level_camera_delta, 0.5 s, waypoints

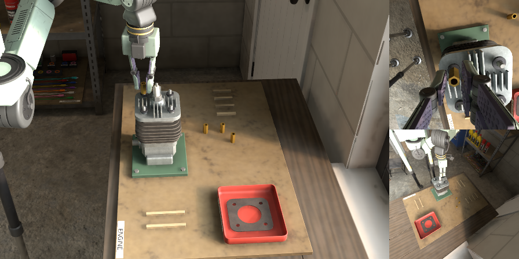R -118 766 1103, 0 100 0, 100 0 -10, 19. Base. Camera 1005, 1 64 77, 100 -2 0

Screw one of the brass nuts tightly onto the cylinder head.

R500500500500524500481 B500500500
